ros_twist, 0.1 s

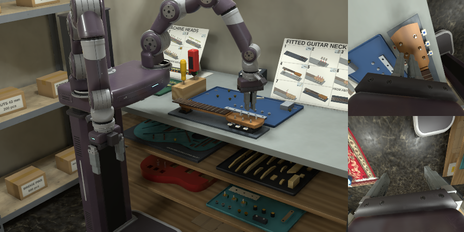R 301 -338 86, 0 0 -100, 0 100 0, 94. L 447 308 98, 0 1 -100, -62 -78 0, 14. Base. Camera 1285 -1154 767, -60 70 -39, 77 63 -5

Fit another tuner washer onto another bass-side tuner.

right_twist: {linear: {x: 0.000, y: 0.000, z: 0.000}, angular: {x: 0.00, y: 0.00, z: 0.00}}
right_gripper: {position: 0.094}
left_twist: {linear: {x: -0.001, y: -0.016, z: -0.050}, angular: {x: 0.00, y: 0.00, z: 0.00}}
left_gripper: {position: 0.010}
cmd_vel: {linear: {x: 0.000, y: 0.000}, angular: {z: 0.00}}
